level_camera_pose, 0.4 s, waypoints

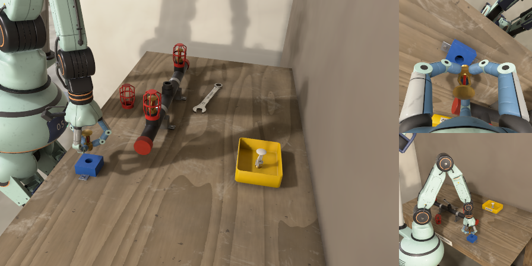R -275 603 810, 1 100 -1, 16 1 99, 18, tips 0 -17 132, 13 8 132, -16 9 132. Base. Camera 1471, 4 55 83, 100 -7 0
R431651452501600499516501599018t500500500i500500500m500500500 B500500500

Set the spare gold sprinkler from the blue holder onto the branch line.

R440635485500600500516500599002t500505497i493496496m507496496
